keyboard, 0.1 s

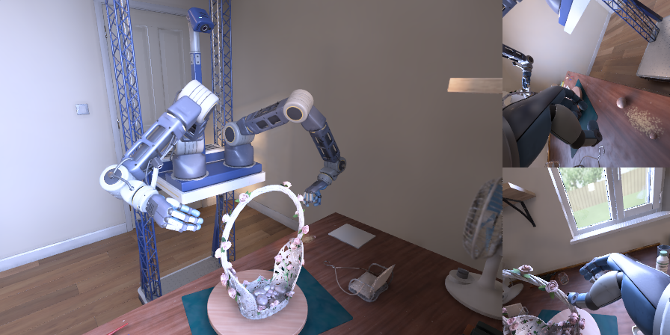R -131 315 603, 88 42 23, 25 0 -97, 36, tips 13 15 105, 20 63 105, 5 64 105, -9 34 56. L 258 521 1101, -3 96 -27, 92 13 37, 15, tips 14 -20 90, 14 -59 92, 5 -37 62, -8 -34 56. Camera 678, 0 30 95, 100 0 0

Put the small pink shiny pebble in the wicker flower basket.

L> d6 f9 w5 i1 e1 l2
